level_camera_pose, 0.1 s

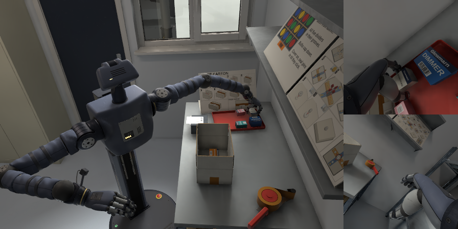R -245 809 558, 49 87 -6, 86 -50 -11, 88, tips 15 -5 124, 21 99 125, 4 99 125, -13 99 122, -28 99 105. L 501 1061 1480, -11 99 13, -99 -10 -8, 59, tips 15 -9 124, 24 -83 125, 7 -84 125, -10 -41 66, -21 -39 59. Base. Camera 1095, -4 57 82, 100 8 0
R439702390549587494586450489088t500500500i500500500m500500500r500500500l500500500 L625765620489599513401490492059t500500500i500500500m500500500r500500500l500500500 B500500500

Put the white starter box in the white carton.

R439702390550587494586450489089t501500500 L625765620489599513401490492050t500495500i500505500m500505500r500500499l500500499
